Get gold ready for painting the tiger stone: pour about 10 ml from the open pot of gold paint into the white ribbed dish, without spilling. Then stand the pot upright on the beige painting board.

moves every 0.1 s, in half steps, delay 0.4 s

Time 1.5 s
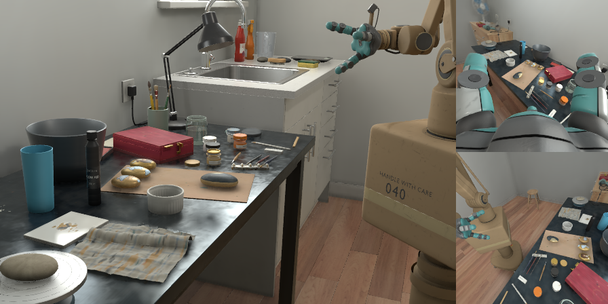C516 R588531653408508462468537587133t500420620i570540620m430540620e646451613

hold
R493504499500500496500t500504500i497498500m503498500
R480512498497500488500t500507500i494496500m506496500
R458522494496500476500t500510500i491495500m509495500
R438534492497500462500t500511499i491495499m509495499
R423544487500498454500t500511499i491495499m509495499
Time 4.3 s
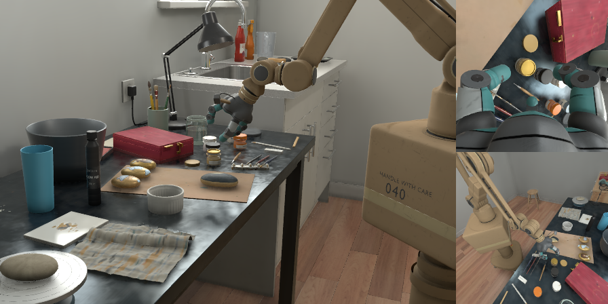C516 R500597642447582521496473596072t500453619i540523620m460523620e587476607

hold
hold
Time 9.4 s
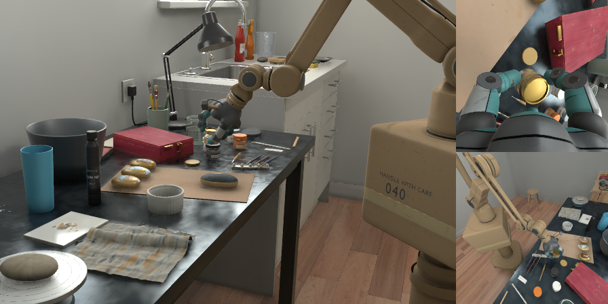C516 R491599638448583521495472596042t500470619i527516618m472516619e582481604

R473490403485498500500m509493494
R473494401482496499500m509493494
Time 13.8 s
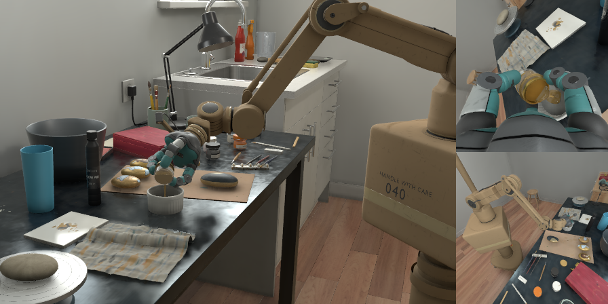C516 R466600553453541422485583553042t500470619i527516618m472516619e564509588

hold
hold
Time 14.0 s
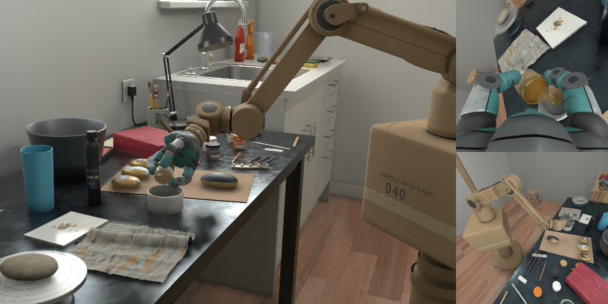C516 R466600553453541422485583553042t500470619i527516618m472516619e564509588

hold
R501500497509500501500
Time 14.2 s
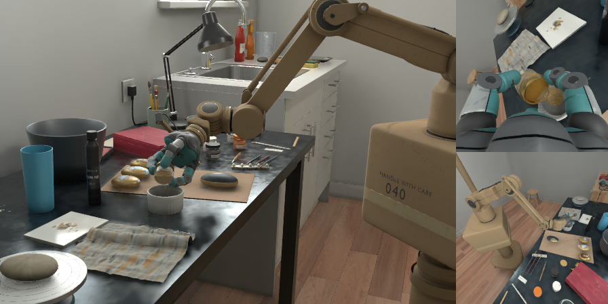C516 R466600553453541422485583553042t500470619i527516618m472516619e564509588

R501500497518500501500
R500500496526500500500
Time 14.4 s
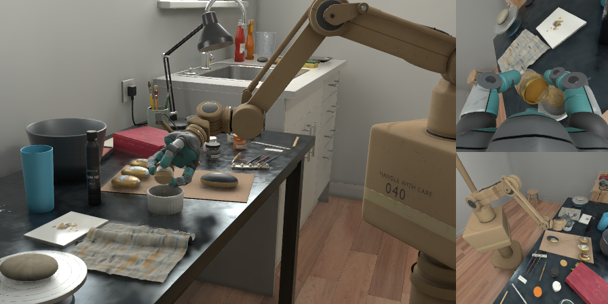C516 R466600553453541422485583553042t500470619i527516618m472516619e564509588

R500500496532500499500
R502500495535500500500
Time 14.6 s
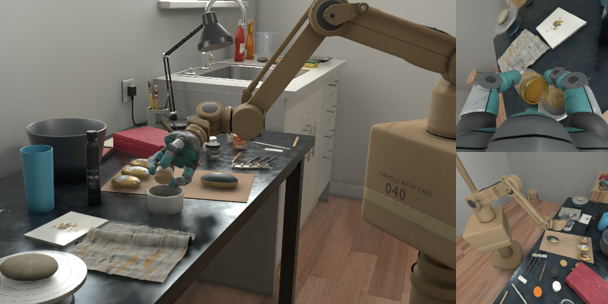C516 R466600553453541422485583553042t500470619i527516618m472516619e564509588

R501500493536500502500
R499498494536500502500
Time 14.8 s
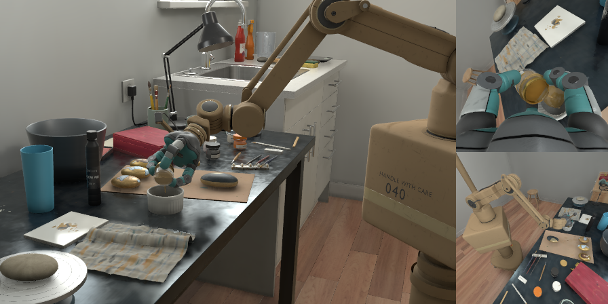C516 R466601552453546425485580558042t500470619i527516618m472516619e564507587

R501498493535500500500
R502498495535502500500
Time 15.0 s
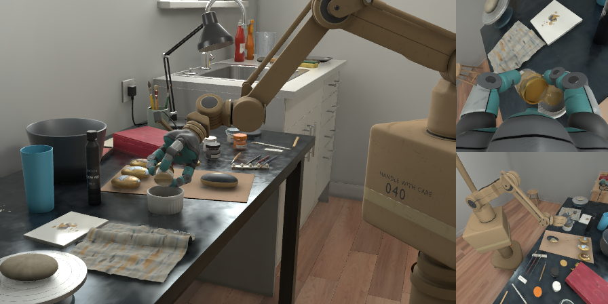C516 R466601552453555431485573567042t500470619i527516618m472516619e565503585

R501496493535502500500
R501498491535500500500
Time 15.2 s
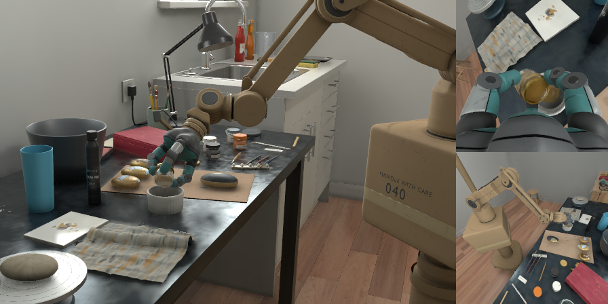C516 R466601551453563438484563576042t500470619i527516618m472516619e567500583

R501500491535500500500
R501500491535500500500
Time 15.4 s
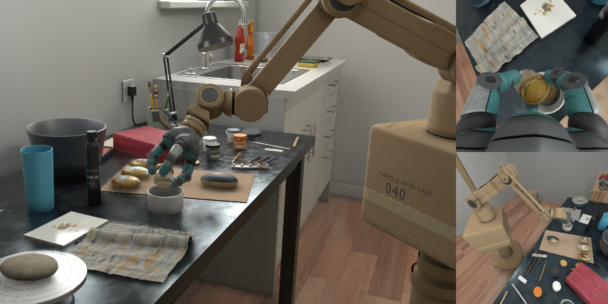C516 R466601551453571447484553584042t500470619i527516618m472516619e568497580

R501500491533500501500
R501504491534500503500
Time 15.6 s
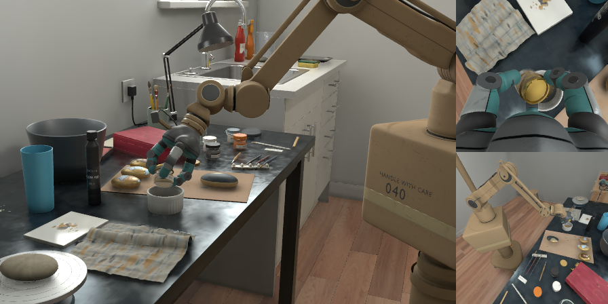C516 R466601550453577457485541590042t500470619i527516618m472516619e569494577

R501506493536500502500
R501504493533500501500
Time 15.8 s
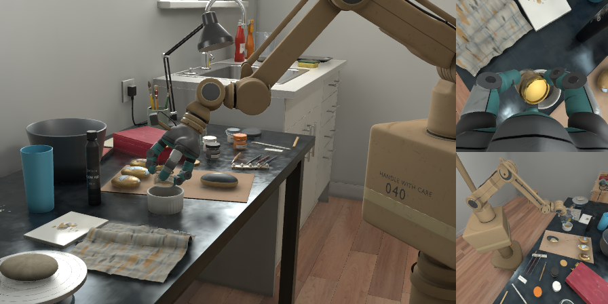C516 R466601549453582467484529594042t500470619i527516618m472516619e570493574

R501504493526500500500
R501502497520502500500
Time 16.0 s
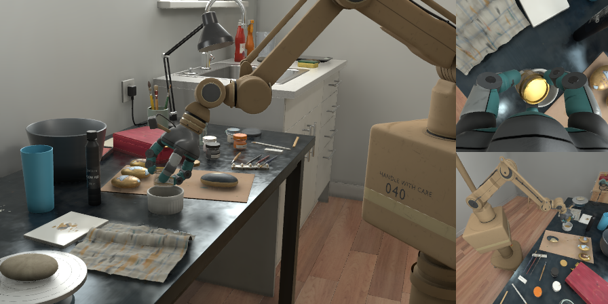C516 R466601548453585477484517597042t500470619i527516618m472516619e571492570

R499502498513502501500
hold
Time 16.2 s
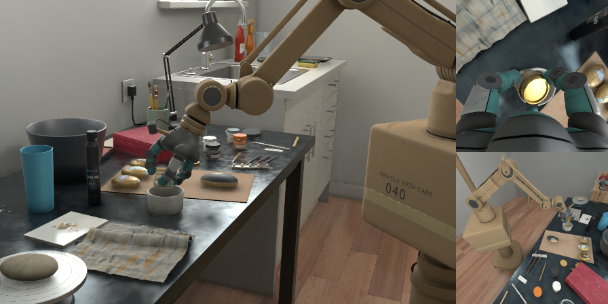C516 R466602548452587489484504599042t500470619i527516618m472516619e572492567

R502500499
hold
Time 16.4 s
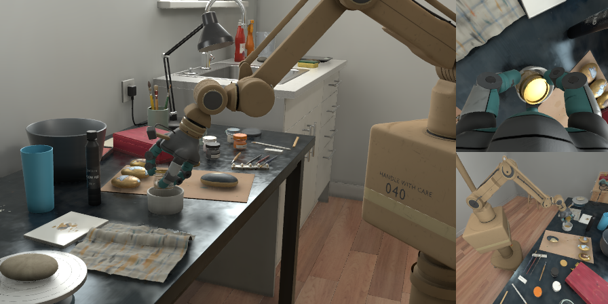C516 R466603547452588497484494599042t500470619i527516618m472516619e572493564

hold
hold
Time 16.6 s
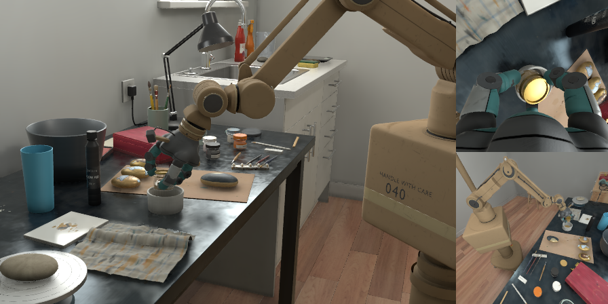C516 R466603547452588503485489598042t500470619i527516618m472516619e572493563

hold
hold
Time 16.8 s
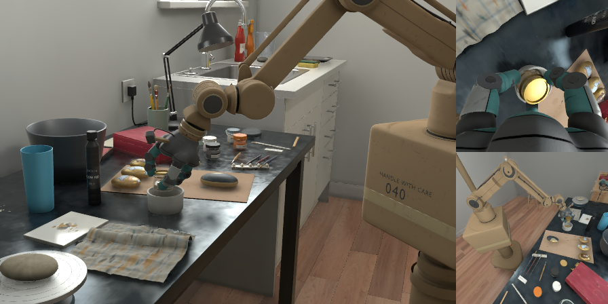C516 R466603547452588503485488598042t500470619i527516618m472516619e572493563

hold
hold
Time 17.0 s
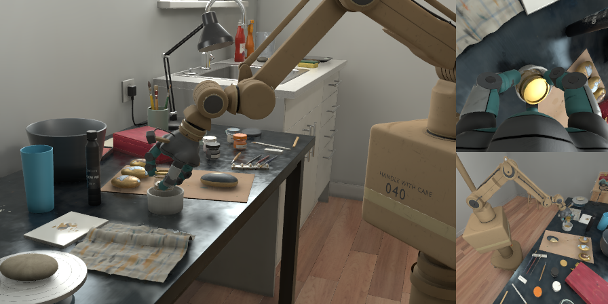C516 R466603547452588503485488598042t500470619i527516618m472516619e572493563

hold
hold
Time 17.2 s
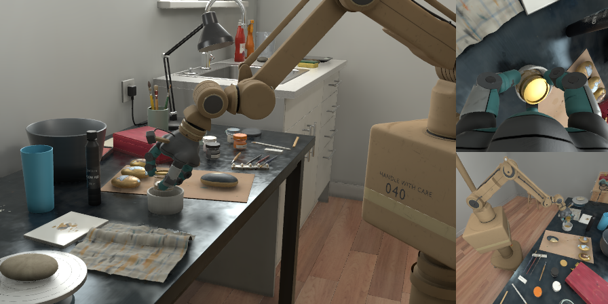C516 R466603547452588503485488598042t500470619i527516618m472516619e572493563

hold
hold
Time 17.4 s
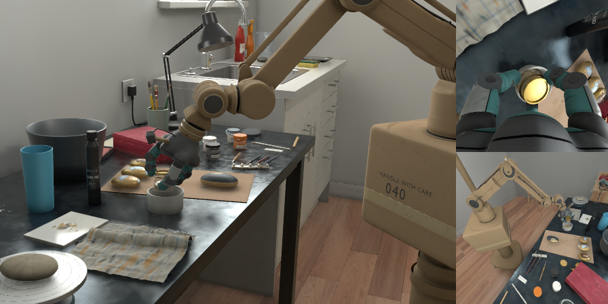C516 R466603547452588503485488598042t500470619i527516618m472516619e572493563

hold
hold
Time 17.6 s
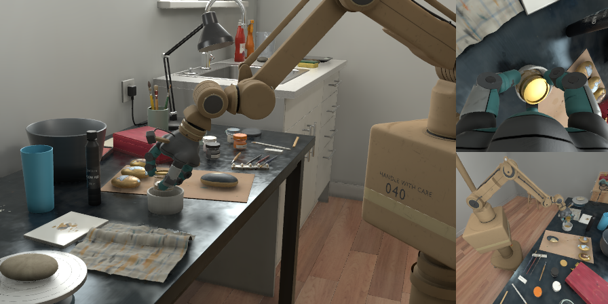C516 R466603547452588503485488598042t500470619i527516618m472516619e572493563

hold
R500496511502500499500
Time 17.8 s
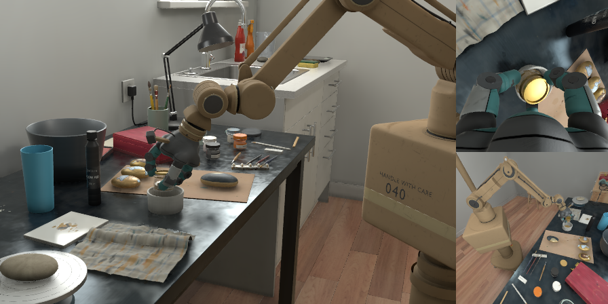C516 R466603547452588503485488598042t500470619i527516618m472516619e572493563

R501492522504498500500
R501488539506498499500
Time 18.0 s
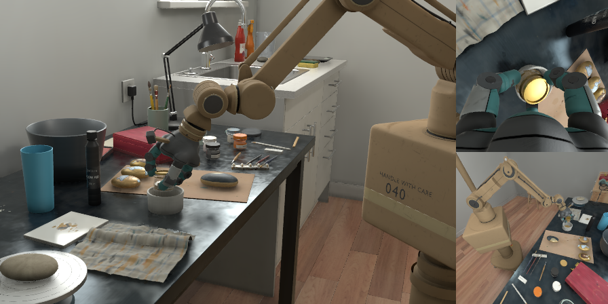C516 R466603547452588503485488598042t500470619i527516618m472516619e572493563

R500486556506500499500
R501484578509502501500
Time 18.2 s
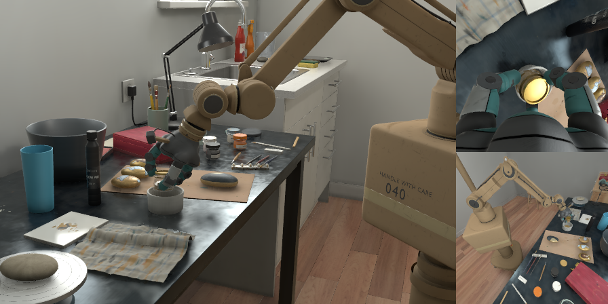C516 R466603547452588503485488598042t500470619i527516618m472516619e572493563

R502486591509500501500
R502492597509500501500
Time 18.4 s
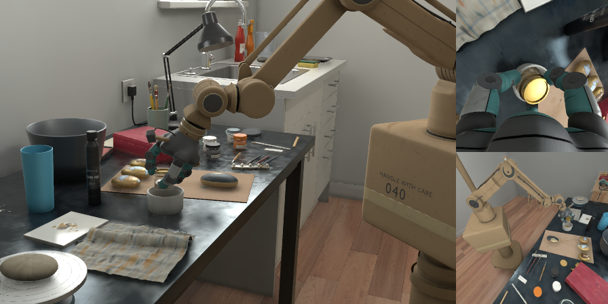C516 R466602549452588504484487598042t500470619i527516618m472516619e572493564

R502496597509500501500
R501502593506500499500
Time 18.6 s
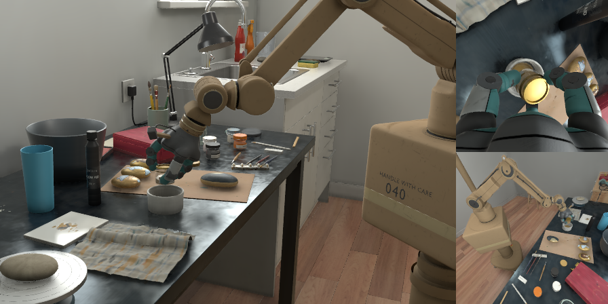C516 R466601555452588506484484597042t500470619i527516618m472516619e572491566

R502506586506500499500
R501514578
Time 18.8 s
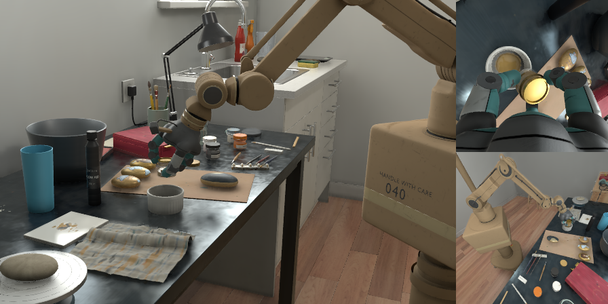C516 R466600564452587509484481597042t500470619i527516618m472516619e573490570

R501520569504500500500
R501526558
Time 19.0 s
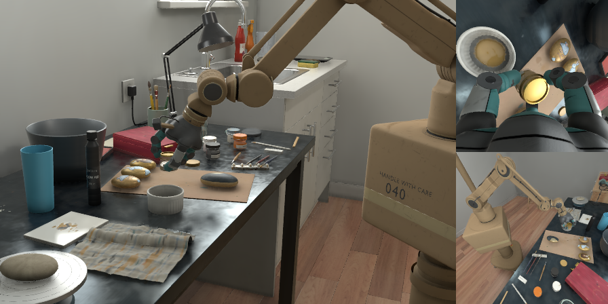C516 R466599575452587512484478596042t500470619i527516618m472516619e573489574

R501532548
R502536534
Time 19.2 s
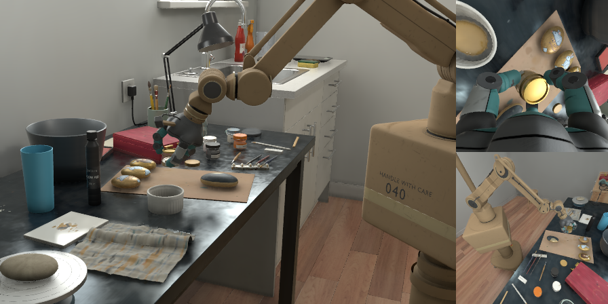C516 R466600584452587513484476596042t500470619i527516618m472516619e572489578

R501538523
R500536511
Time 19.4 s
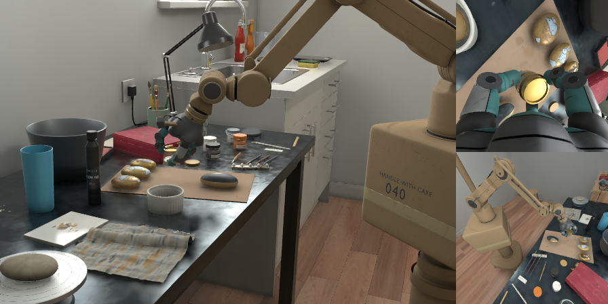C516 R466602592452586515484475595042t500470619i527516618m472516619e571491582

R500534504
R501528502
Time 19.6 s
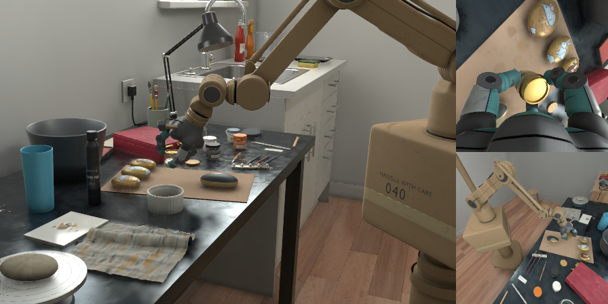C516 R467606597452586515484475595042t500470619i527516618m472516619e570493585

R501522502
R503514501
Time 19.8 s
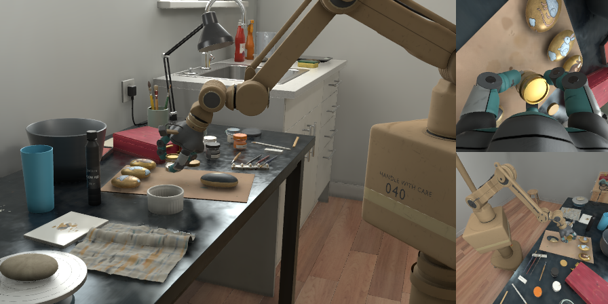C516 R467610600452586515484474595042t500470619i527516618m472516619e569496586

R502508499
hold
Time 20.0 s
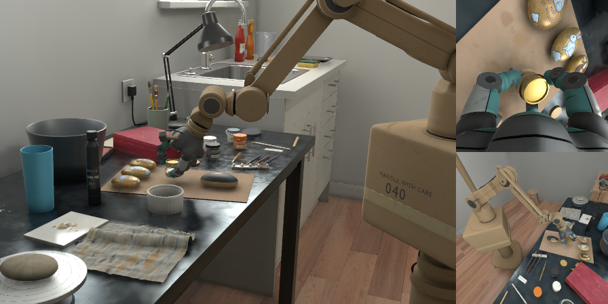C516 R467614600452586515484474595042t500470619i527516618m472516619e567499586

R500500500
hold
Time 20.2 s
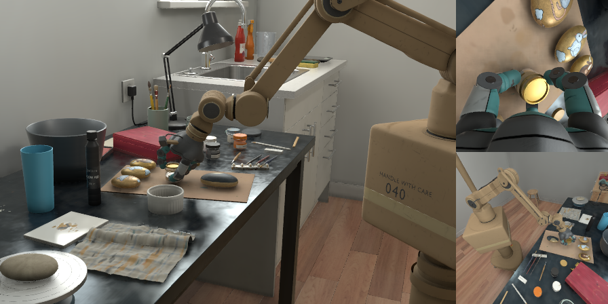C516 R467616601452586515484474595042t500470619i527516618m472516619e566501587

hold
hold
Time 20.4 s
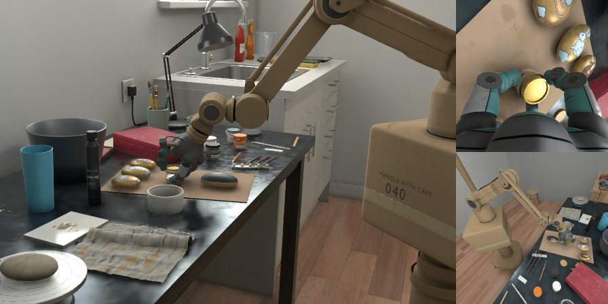C516 R467617601452586515484474595041t500470619i527516618m472516619e566502587

hold
hold
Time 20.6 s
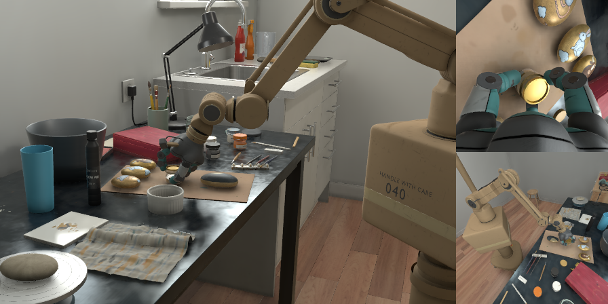C516 R467617600452586515484474595041t500470619i527516618m472516619e566502587

Rt500506497i493496497m508496496
R500498500t500502499i497498499m503498499
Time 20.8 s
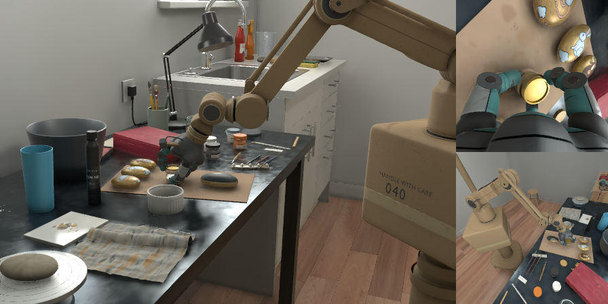C516 R467617600452586515484474595041t500470619i527516618m472516619e566502587

Rt500499500i499500500m499500500
R500498500i501500500
